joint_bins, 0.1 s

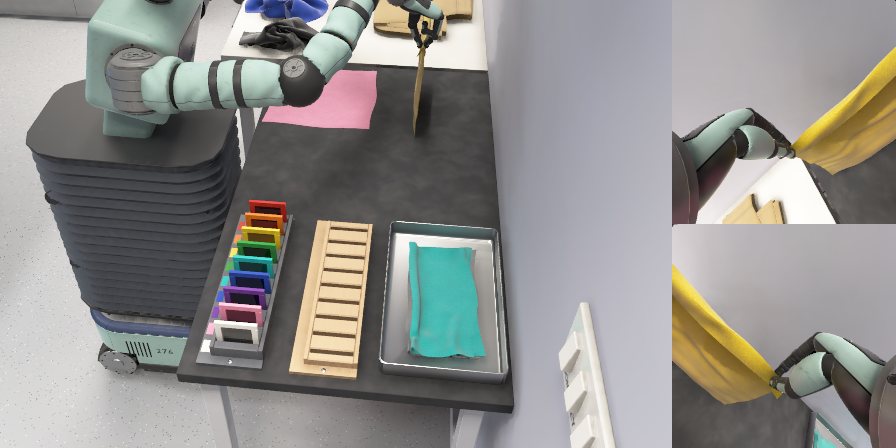R joints 106 29 -47 74 93 -122 98, 646 -7 236, 1 0 -100, 100 0 1, 0, tips 13 32 103, 14 43 104, 6 38 52. L joints 97 60 -45 89 102 -111 82, 646 202 238, 0 0 -100, -100 0 0, 0, tips 12 -40 105, 13 -52 105, 5 -39 53. Torso joints 137. Base. Camera 594 -1307 973, -7 71 -70, 100 10 0

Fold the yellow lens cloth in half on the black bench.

127 135 129 136 135 124 131 0 128 128 128 128 128 128 128 128 128 132 127 125 132 132 124 137 0 128 128 128 128 128 128 128 128 128 128 128 128 128
